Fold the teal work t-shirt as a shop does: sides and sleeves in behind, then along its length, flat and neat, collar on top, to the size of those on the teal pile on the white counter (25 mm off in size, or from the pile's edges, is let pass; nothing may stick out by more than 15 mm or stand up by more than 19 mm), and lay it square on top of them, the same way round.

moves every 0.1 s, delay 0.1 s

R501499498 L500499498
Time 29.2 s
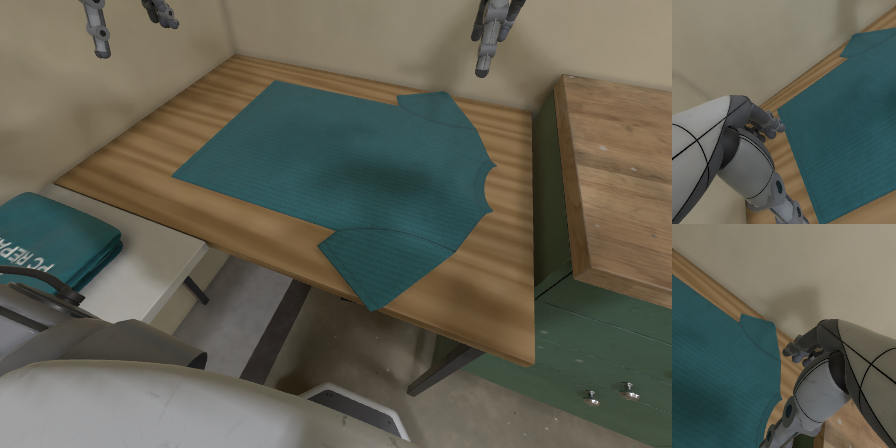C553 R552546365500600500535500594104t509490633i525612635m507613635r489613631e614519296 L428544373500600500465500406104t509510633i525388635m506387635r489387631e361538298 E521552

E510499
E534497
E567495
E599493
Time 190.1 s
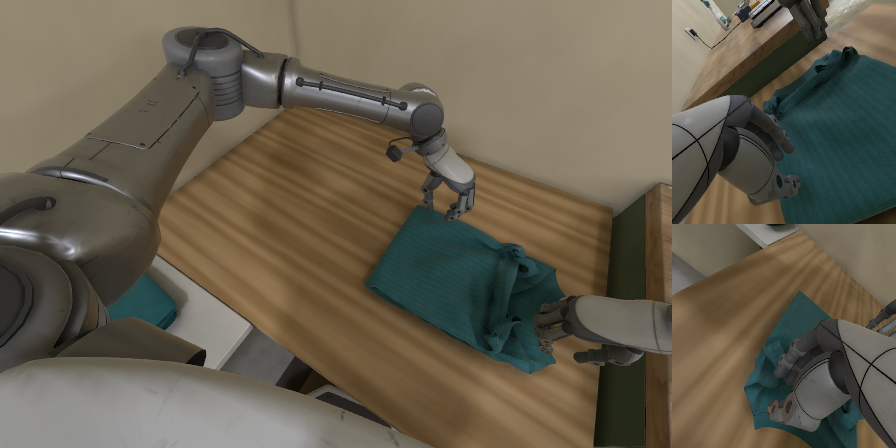C553 R592625282508600495415510552028t515528634i525572635m507573635r489573631e654538210 L558625356502600499414503551028t515471634i525427636m507427635r489427632e453554358 E520553

R496495512499500498500t499493500i500508500m500508500r500507500 L498505499
R495495516498500497500t499491500i500510500m500510500r500509500 L498507500
R495495518498500497500 L498508500
R494495520498500497500m500503500 L498509499
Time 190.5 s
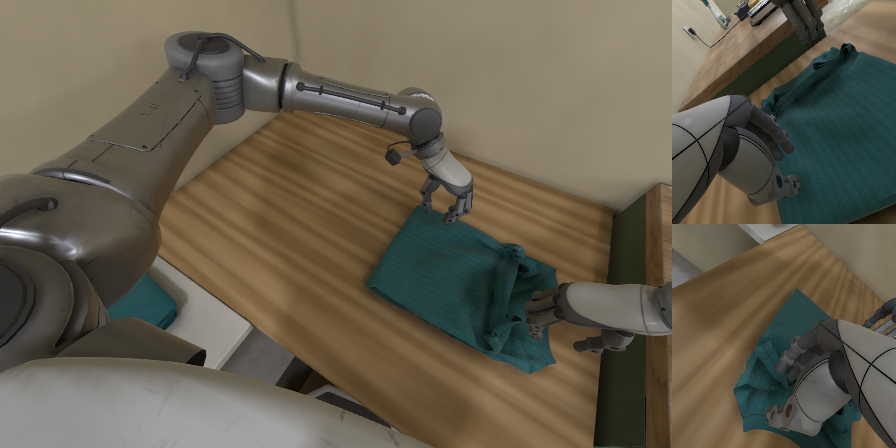C553 R591624288511599493415513551044t514521634i525581635m507581635r489581631e654539215 L558628356502600498414503551028t515471634i525427636m507427635r489427632e453555358 E520553

R494495521498500497500 L498509499
R495496523498500496500 L498510499
R496497525499500496500 L498511499
R496497525498500496500 L498511500
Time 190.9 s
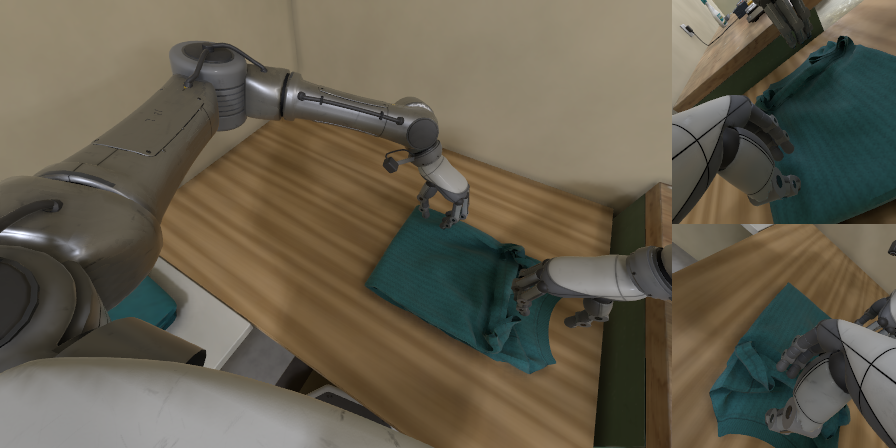C553 R590622299517598490416520551048t513519634i525583635m507583635r489583631e655544230 L557633355502600498414503551028t515471634i525427636m507427635r489427632e453559358 E520553

R497498526498500496500 L498510500
R499499528498500495500 L498510499
R500501530498499495500 L498510498
R501503532498499496500 L498509499
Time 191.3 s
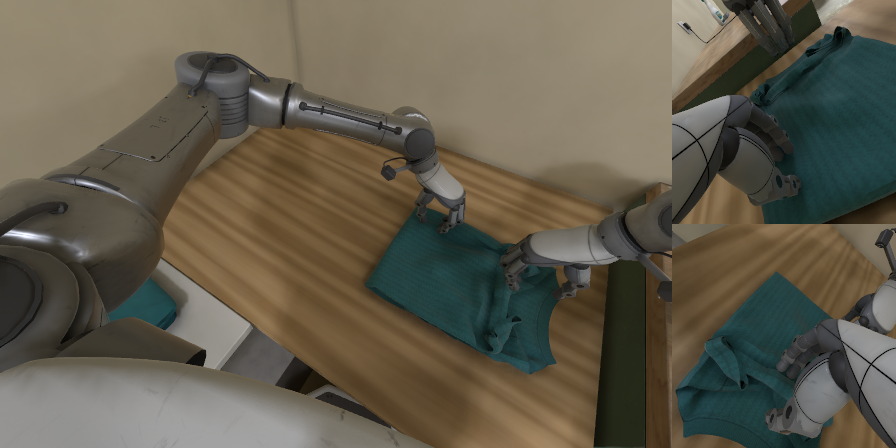C553 R590622309522597486417526550048t513519634i525583635m507583635r489583631e653546240 L557638355502600498414503551028t515471634i525427636m507427635r489427632e453561357 E520553

R502504534498500496500 L498508499e503505499
R503506533498500496500 L498507499e502504499
R503507530499500495500 L498506499e501505499
R502509524499500495500 Le500505499
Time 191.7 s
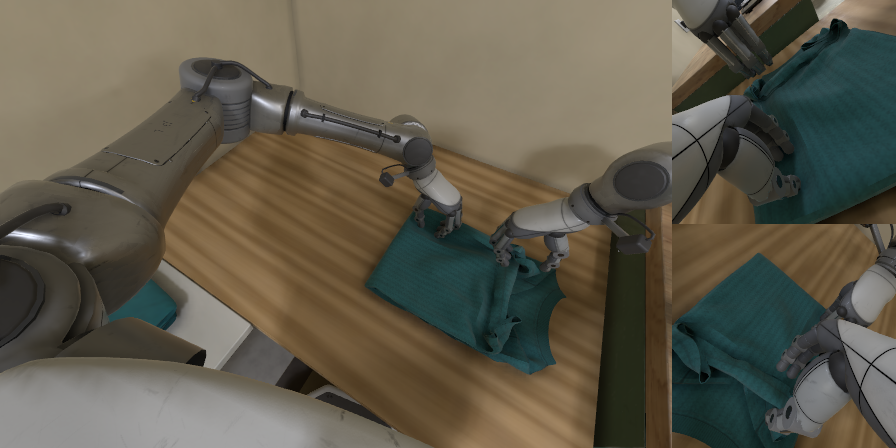C553 R592625323527595482419533548048t513519634i525583635m507583635r489583631e649550255 L557642355502600499414503551028t515471634i525427636m507427635r489427632e454563357 E520553

R501509519499500496500
R500510511499500497500
R500511505499500497500
R499513501
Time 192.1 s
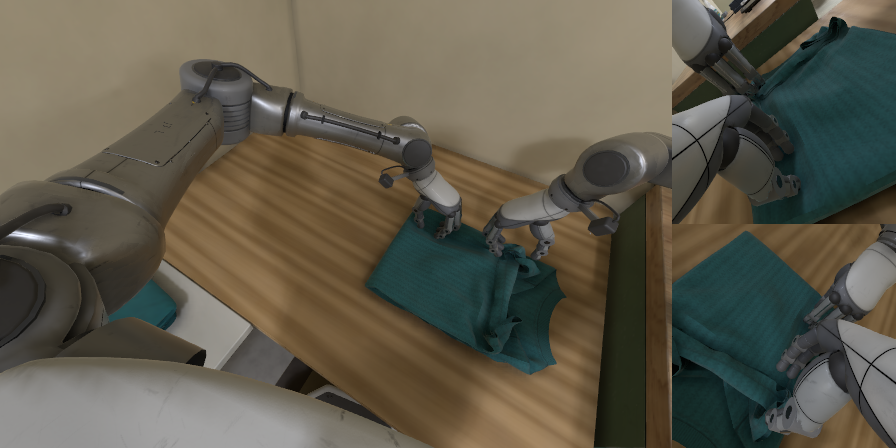C553 R593630331533592480421539548048t513519634i525583635m507583635r489583631e645553264 L557642355502600499414503551028t515471634i525427636m507427635r489427632e454564357 E520553

R498516500e498507504
R499517499e497508505
R500515499 Lt500501500
R504509496 Lt500501499
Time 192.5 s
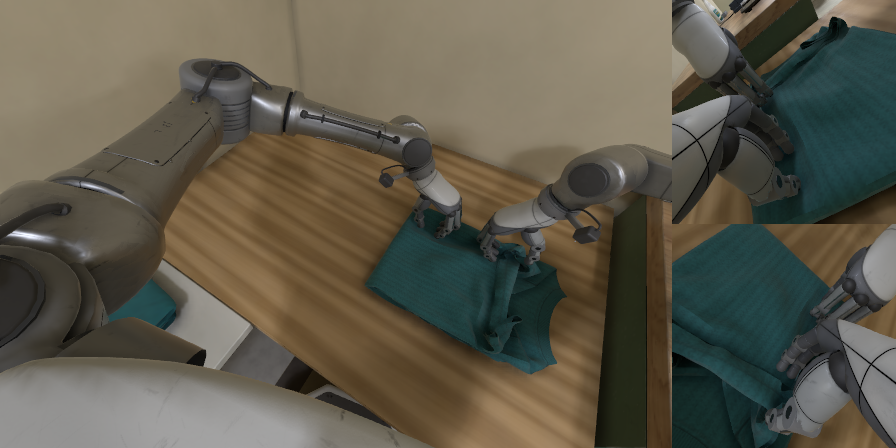C553 R593637331533592480421539547048t513519634i525583635m507583635r489583631e645555266 L557642355502600499414503551028t515471634i525427636m507427635r489427632e454564357 E520553

R508503494
R509498494
R509497494
R508494494
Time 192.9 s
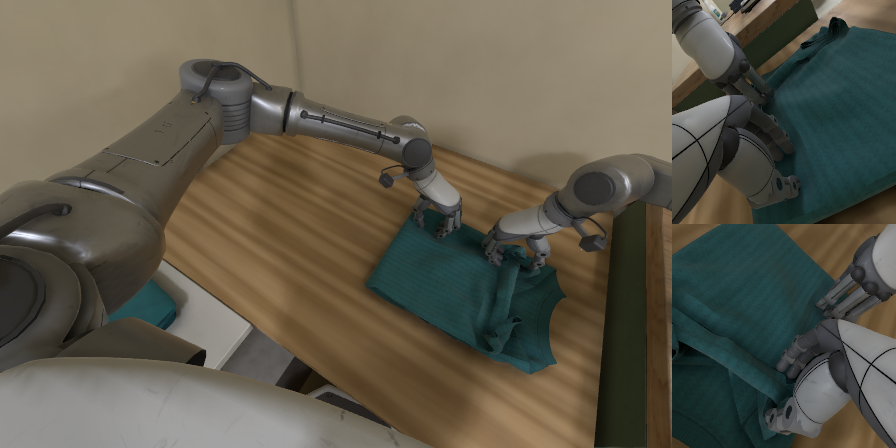C553 R596638329533592480421539547048t513519634i525583635m507583635r489583631e646555263 L557642355502600499414503551028t515472633i525427636m507427635r489427632e454564357 E520553

R508491494
R508490495 Lt500498500i500503499m500501500r500503500
R507490495 Lt500493499i500506499m500503499r500506500
R508491494 Lt501488498i499508498m500504499
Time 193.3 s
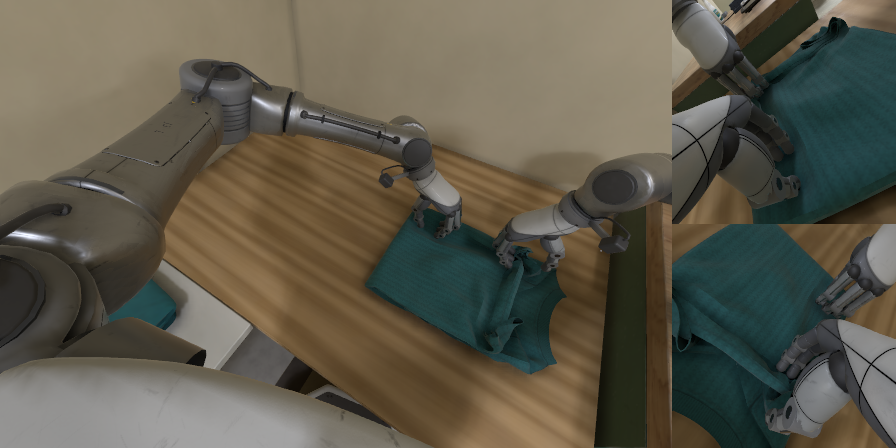C553 R600634327533592480421539548048t513519634i525583635m507583635r489583631e648553259 L557642355502600499414503551026t515471633i525429635m507428635r489428632e454564357 E520553

R508493494 Lt500490498r500504500
R509496494 Lt500496500i500502500m500502500r500503500
R509498494 Lt499502501r500503500
R505499496 Lt499504501r500503500
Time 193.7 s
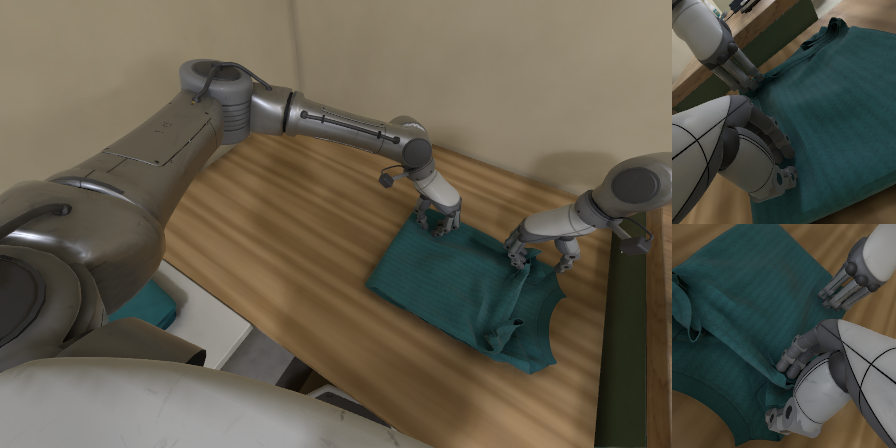C553 R604632324533592480421539548048t513519634i525583635m507583635r489583631e649552255 L557642355502600498414503551012t517461632i524435634m507431635r489434632e454564357 E520553

Lt499503501m500502501r500503500
Lt499503501
L498500500i500499501m500501500
Li500500501m500501500r500501500
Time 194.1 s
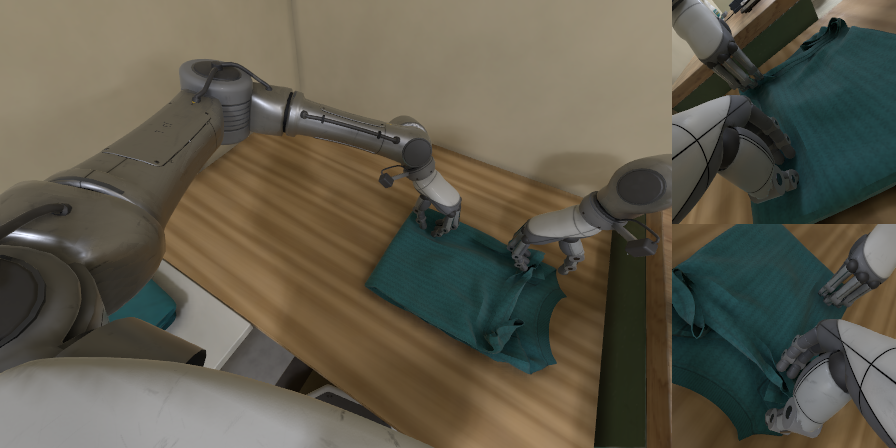C553 R605632324533592480421539548048t513519634i525583635m507583635r489583631e650551254 L557642355502600499414503551015t516465634i525435635m507433636r489437632e454564357 E520553

Lr500501500
Lm500501500r500502500
hold
hold
hold
hold
L499499499
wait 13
R502503498
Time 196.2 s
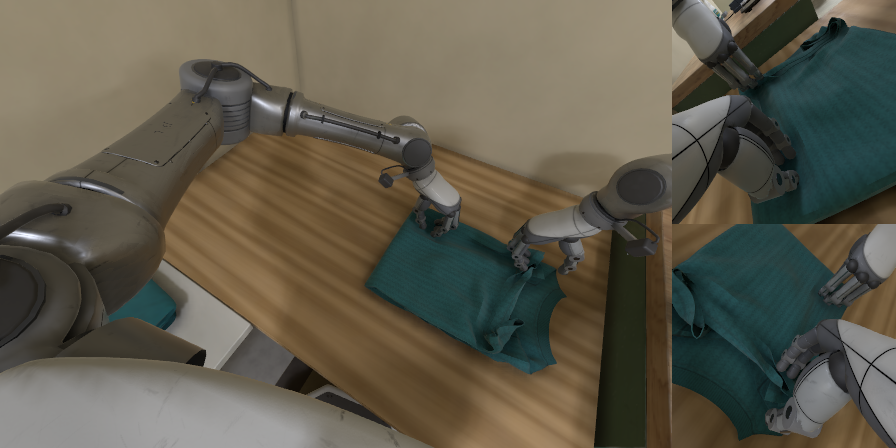C553 R605632324533592480421539548048t513519634i525583635m507583635r489583631e650551254 L557642355502600499414503551015t516465634i524435635m507433635r489439632e454564357 E520553

R505507496
R508506494
R509504494
R509503494
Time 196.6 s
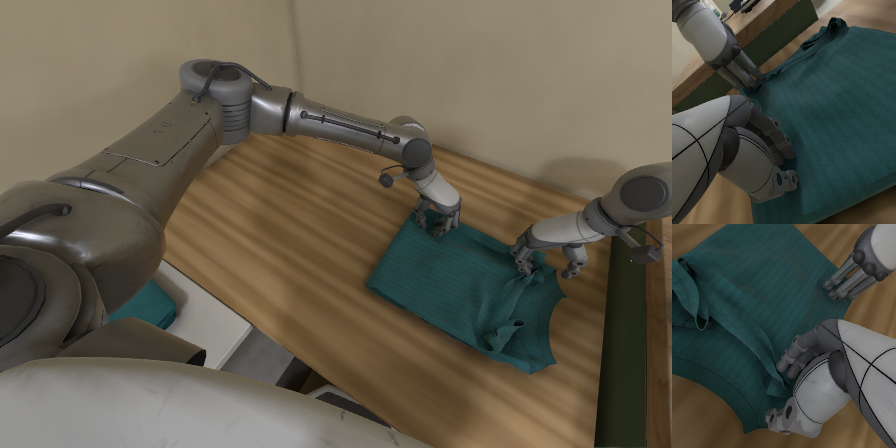C553 R608635322533592480421539548048t513519634i525583635m507583635r489583631e650552252 L557642355502600498414503551015t516465634i524435635m507433635r489439632e454564357 E520553

R509502493
R510502493
R510503494
R510502494
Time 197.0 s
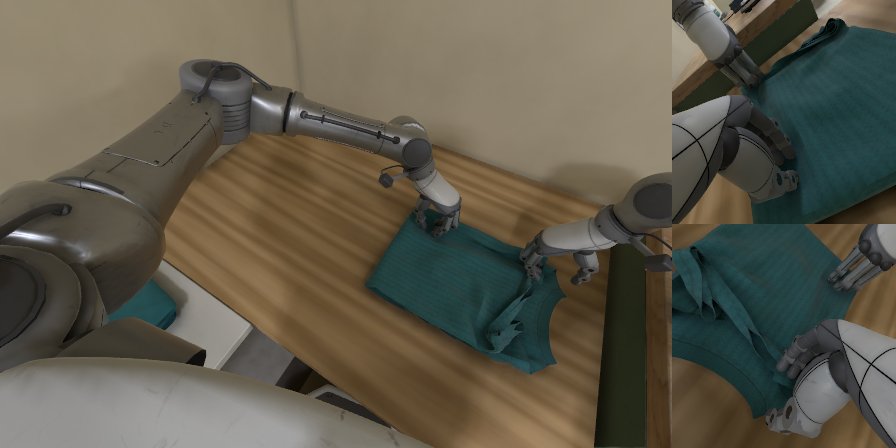C553 R613637320533592480421539548048t513519634i525583635m507583635r489583631e652553248 L557642355502600499414503551015t516465634i524435635m507433635r489439632e454564357 E520553

R510501493
R511501493
R510500493
R508496494
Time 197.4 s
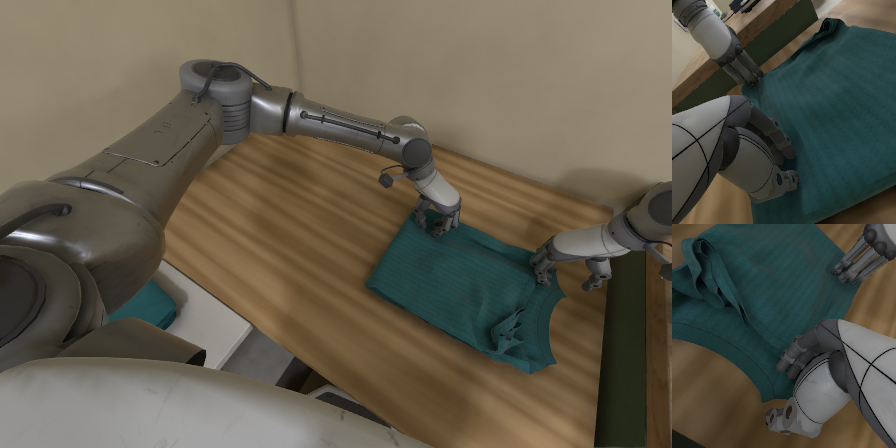C553 R618637317533592480421539548048t513519634i525583635m507583635r489583631e653552244 L557642355502600499414503551015t516465634i524435635m507433635r489439632e454564357 E520553

R506492495
R503489496
R500487496
R498486497
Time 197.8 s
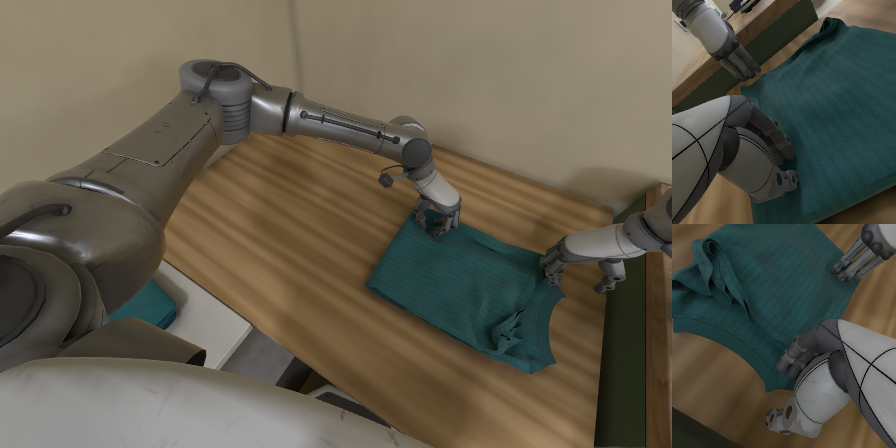C553 R620634315533592480421539547048t513519634i525583635m507583635r489583631e653550241 L557642355502600499414503551015t516465634i524435635m507433635r489439632e453564357 E520553

R497487497
R496488497
R495488496
R493488496
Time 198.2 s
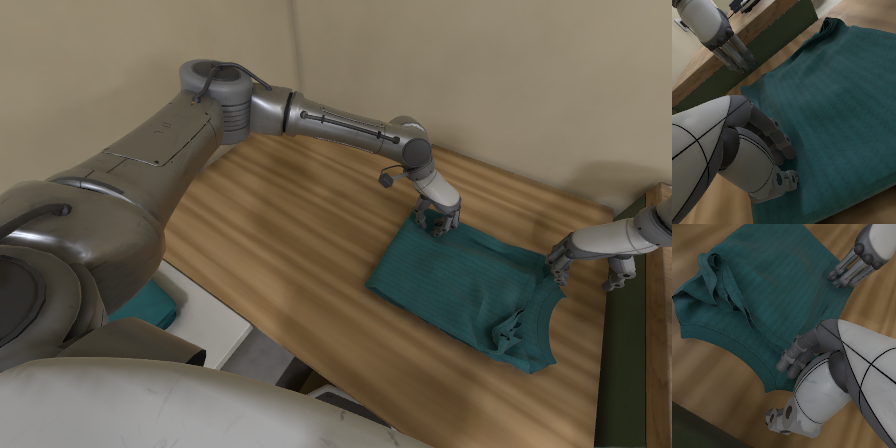C553 R619629314533592480421539548048t513519634i525583635m507583635r489583631e654547239 L557642355502600498414503551015t516465634i524435635m507433635r489439632e454564357 E520553

R492488496
R492489497
R490489497
R488488497
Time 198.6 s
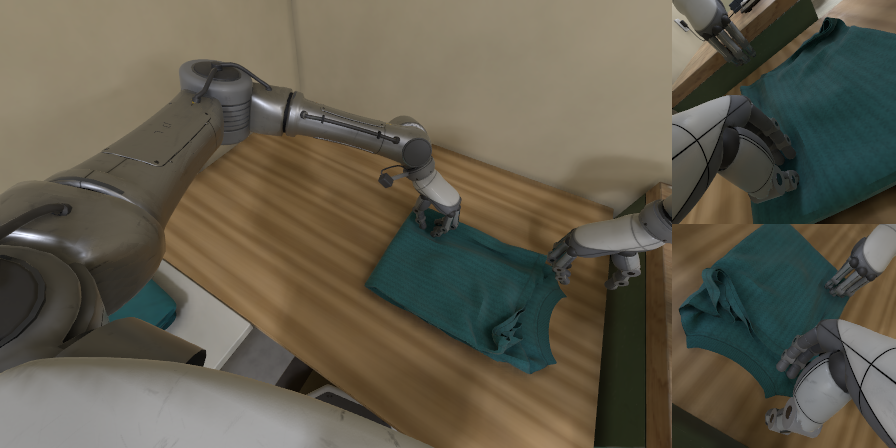C553 R616624313533592480421539548048t513519634i525583635m507583635r489583631e654545239 L557642355502600499414503551015t516465634i524435635m507433635r489439632e454564357 E520553

R487489498
R491493499
hold
hold
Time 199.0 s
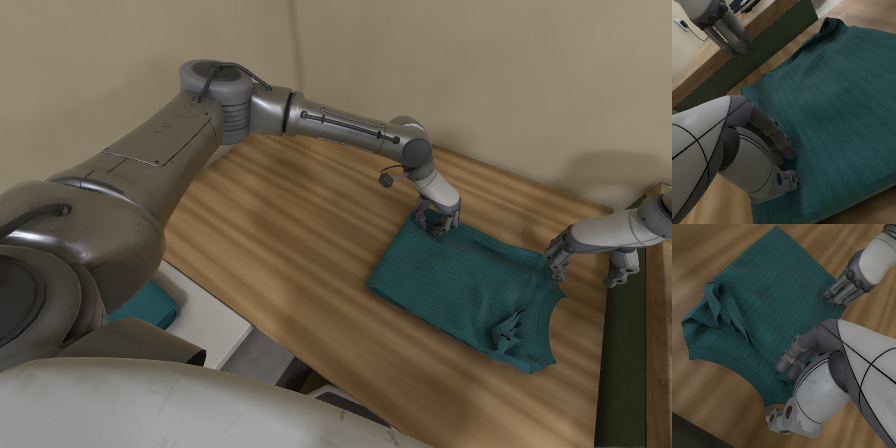C553 R613621312534592480421539548048t513519634i525583635m507583635r489583631e653544239 L557642355502600499414503551015t516465634i524435635m507433635r489439632e454564357 E520553

hold
R497499499
R491499497t499496500i500503500m500504500r500504500e499498505
R484499494t499494500i500505500m500505500r500506500 Lm500501500
R479499492t499495500
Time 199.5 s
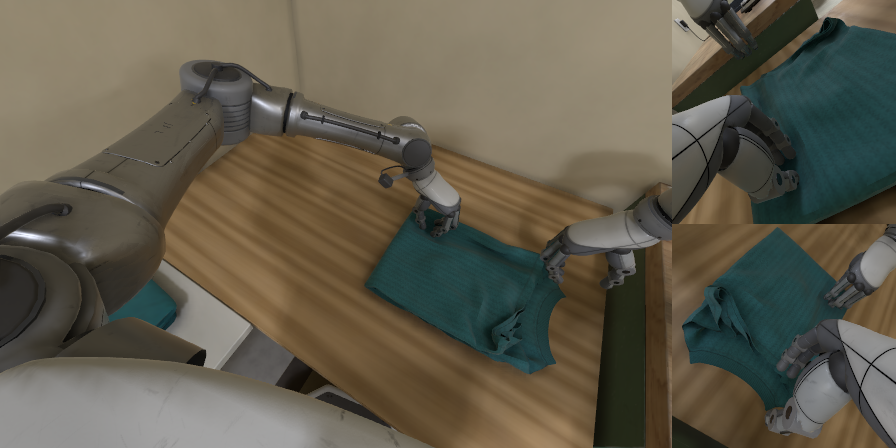C553 R610622311533592480421539548054t513516634i525586635m507586635r489587631e653543240 L557643355502600498414503551015t516465634i524435635m507434635r489439632e454564357 E520553

R475500491m500502500
R473500490
R472501489499500499500
R470501488
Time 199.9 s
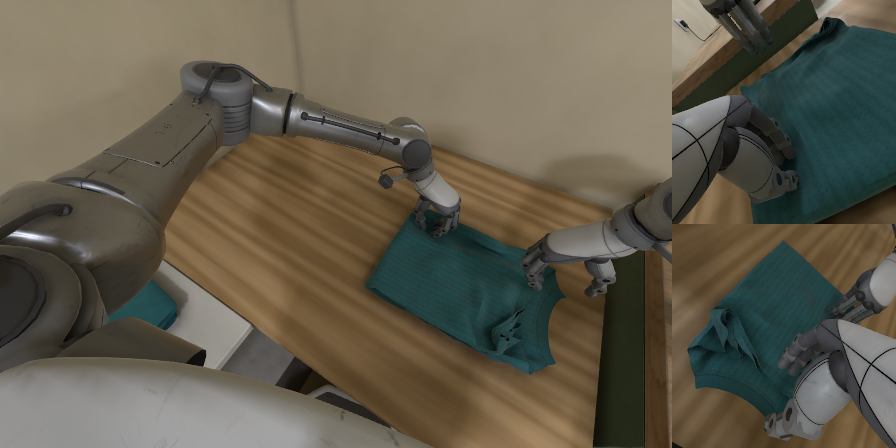C553 R599623307534592480421540547058t512513634i525588635m507588635r489589631e653544243 L557643355502600498414503551015t516465634i524435635m507434636r489439632e454564357 E520553

R468501487
R468502486
R468503485
R467505484
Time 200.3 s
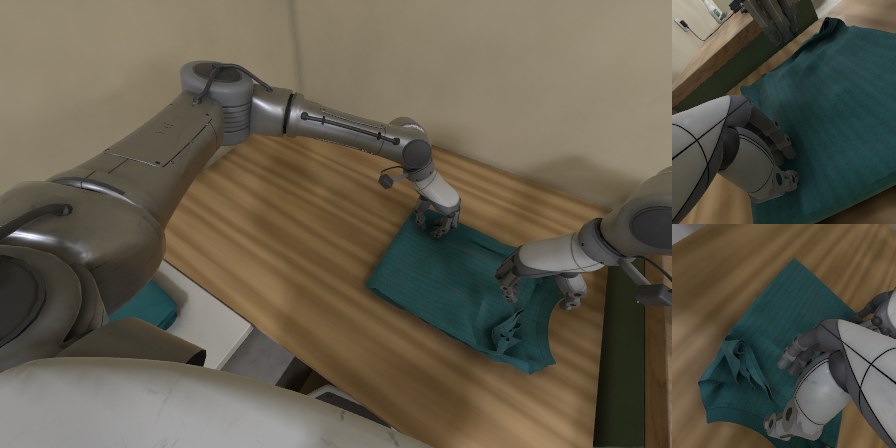C553 R586624301535592479422540547058t512513634i525588635m507588635r489589631e651545249 L557643355502600499414503551015t516465634i524435635m507434636r489439632e454564357 E520553

R466507484
R473508487e496527514 Le503502500
R481507491500499500500e497560500
R486507492e493582492
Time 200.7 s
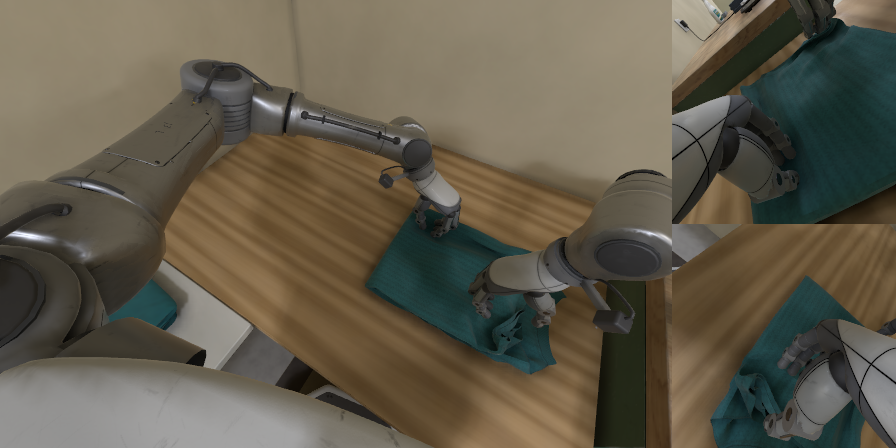C553 R576626296535591479422540547058t512513634i525588635m507588635r489589631e650550254 L557642355502600499414503551015t516465634i524435635m507434636r489439632e454564357 E520553

R490508492500501500500e489574490
R493512493e490549492
R495516495
R496519497
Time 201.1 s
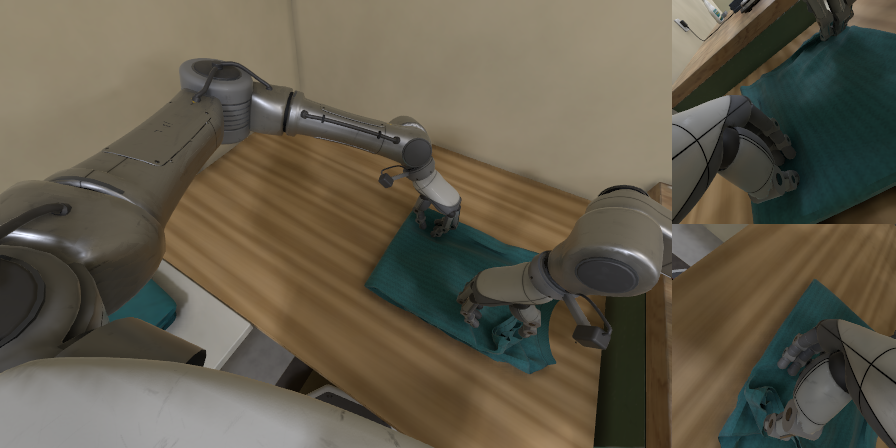C553 R571632293534592479422540547059t512513634i525588635m507588635r489589631e646581249 L557642355502600499414503551015t516465634i524435635m507434636r489439632e454563357 E520553

R499516497
R504507495
R508500492
R509497490
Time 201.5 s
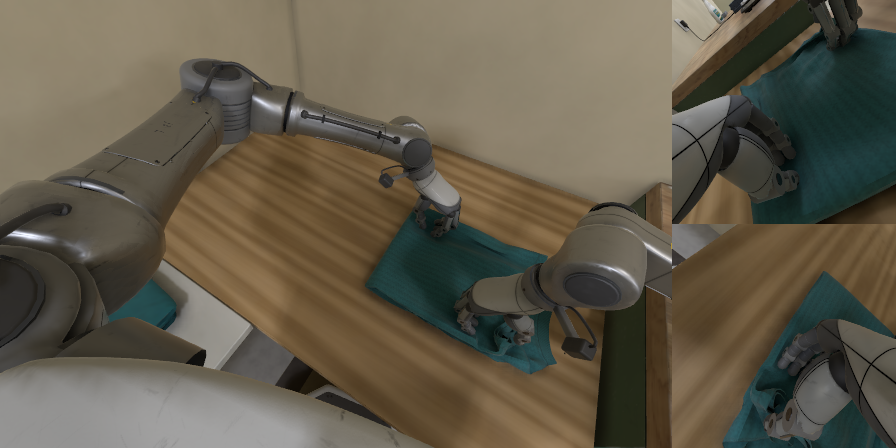C553 R573636292534592479422540547059t512513634i525588635m507588635r489589631e646582247 L557642355502600498414503551015t516465634i524435635m507434636r489439632e454564357 E520553

R509496491
R509496492
R508496491
R508496491
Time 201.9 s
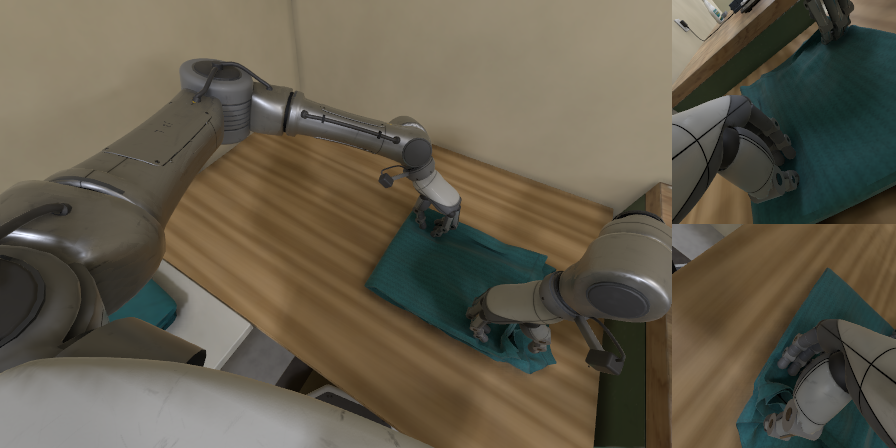C553 R577635288534592479422540547059t512513634i525588635m507588635r489589631e650578239 L557642355502600498414503551015t516465634i524435635m507434636r489439632e454564357 E520553

R509496491
R509497491
R508499491
R508502491
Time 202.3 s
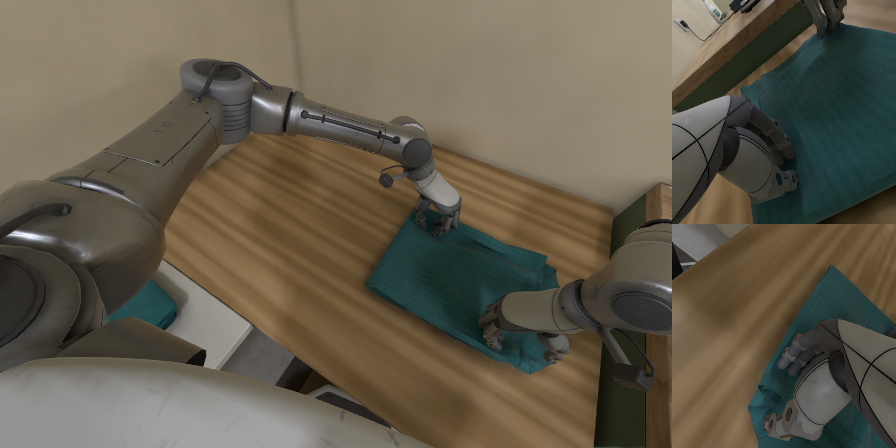C553 R582634284534592479422540547059t512513634i525588635m507588635r489589631e652575233 L557642355502600499414503551015t516465634i524435635m507434636r489439632e454564357 E520553

R509503491
R508503491
R508503492
R509504491
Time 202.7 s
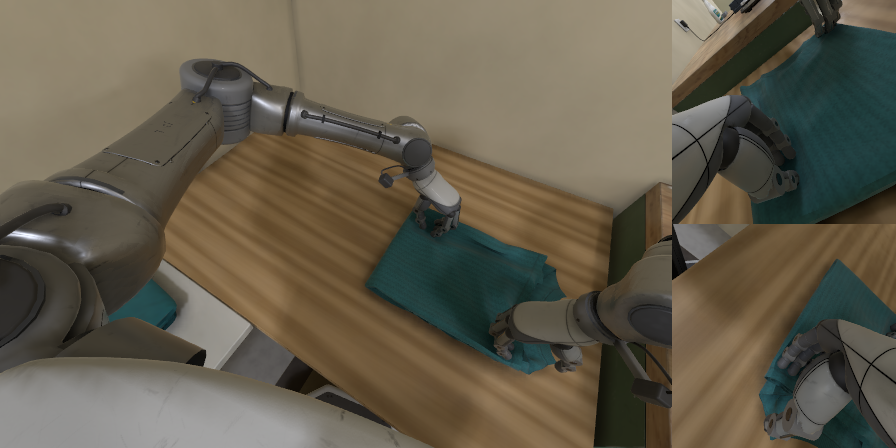C553 R586636281534592479422540547059t512513634i525588635m507588635r489589631e653572227 L557642356502600499414503551015t516465634i524435635m507434636r489439632e454564357 E520553

R509503491
R508502491
R508501492
R509500491
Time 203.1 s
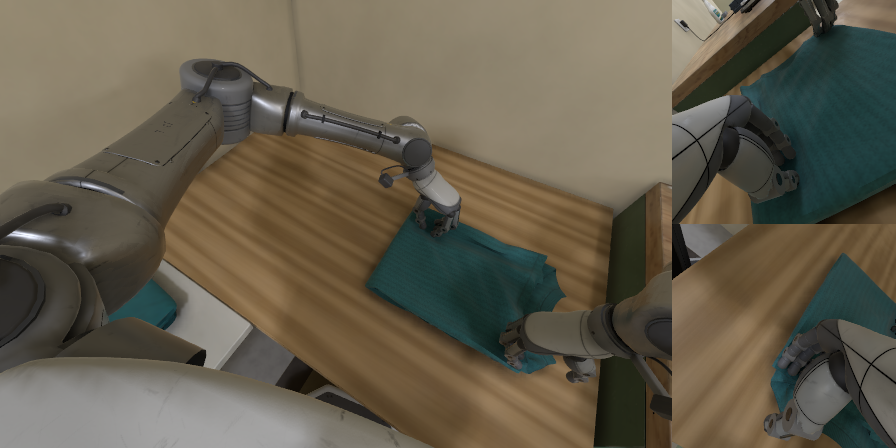C553 R590637277534592479422540547059t512513634i525588635m507588635r489589631e654569220 L557642356502600499414503551015t516465634i524435635m507434636r489439632e454564357 E520553

R509500491
R509500491
R509497491
R509491492
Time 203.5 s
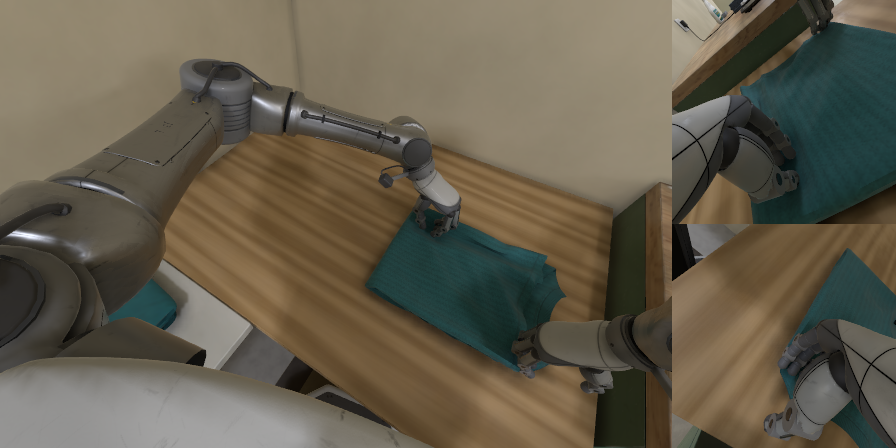C553 R594637274534592479422540547059t512513634i525588635m507588635r489589631e654563214 L557642356502600498414503551015t516465634i524435635m507434636r489439632e454564357 E520553

R507486494
R504481496
R501477498
R500475499
